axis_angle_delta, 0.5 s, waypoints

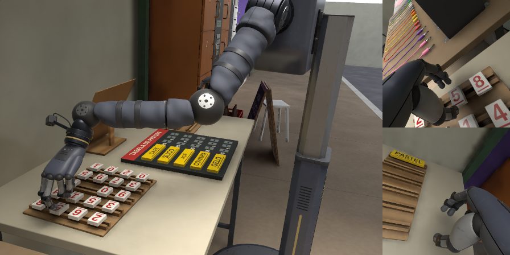R 460 -299 980, 11 21 -97, 99 -9 9, 43, tips 15 18 125, 24 75 126, 6 76 125, -10 40 66, -22 39 59. L 420 680 904, 0 0 -100, 13 -99 0, 42, tips 15 -18 124, 23 -75 125, 6 -75 125, -10 -40 66, -22 -39 60. Base. Camera -164 1169 1344, 41 -86 -32, -89 -44 6

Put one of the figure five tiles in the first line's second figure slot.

right position: 0.0 0.1 0.0; rotation: -0.92 -0.39 -0.04 0.1; gripper: 4.3; thumb: 0.0 0.0 0.0; index: 0.0 -0.1 0.0; middle: 0.0 0.0 0.0; ring: 0.0 0.0 0.0; little: 0.0 0.0 0.0
left position: 0.3 0.1 -2.7; rotation: -0.26 0.13 0.96 0.5; gripper: 4.2; thumb: 0.0 0.0 0.0; index: 0.0 0.0 0.0; middle: 0.0 0.0 0.0; ring: 0.0 0.0 0.0; little: 0.0 0.0 0.0
base: 0.0 0.0 0.0
